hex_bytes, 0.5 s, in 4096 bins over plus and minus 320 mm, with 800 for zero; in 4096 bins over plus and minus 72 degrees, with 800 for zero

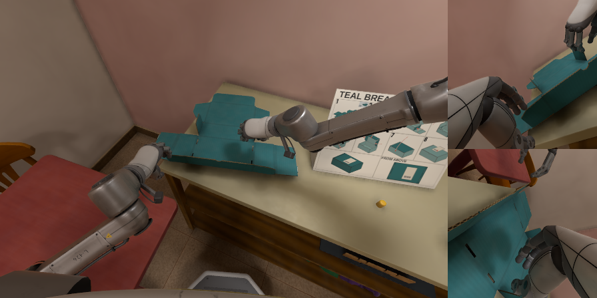R 108 572 498, 8 86 51, -99 0 15, 27, tips 15 28 134, 26 72 136, 6 71 135, -12 71 131. L -196 556 366, 6 93 37, -15 38 -91, 47, tips 13 -19 134, 25 -83 135, 7 -82 135, -11 -83 131. Base. Head 4 52. Camera 662, 0 79 61, 100 0 0

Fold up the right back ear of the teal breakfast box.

6D87BD86A7F194D7FFC2280280A8068008008008008008008008008007FF7FC8038008008008CA800800800800800800800800800800800800800800800800800
